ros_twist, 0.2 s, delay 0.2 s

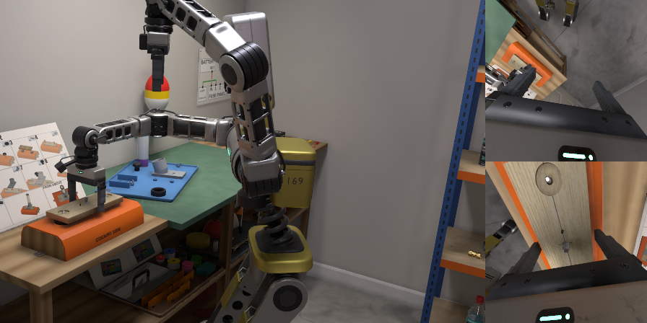R 527 -103 98, 0 0 -100, 83 -56 0, 104. L 308 147 514, 0 0 -100, 0 100 0, 110. Base. Camera 241 1430 696, -11 -95 -28, -99 10 7

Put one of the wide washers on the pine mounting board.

right_twist: {linear: {x: 0.000, y: -0.003, z: 0.105}, angular: {x: -0.02, y: -0.01, z: -0.06}}
right_gripper: {position: 0.104}
left_twist: {linear: {x: 0.000, y: 0.000, z: 0.000}, angular: {x: 0.00, y: 0.00, z: 0.00}}
left_gripper: {position: 0.110}
cmd_vel: {linear: {x: 0.000, y: 0.000}, angular: {z: 0.00}}
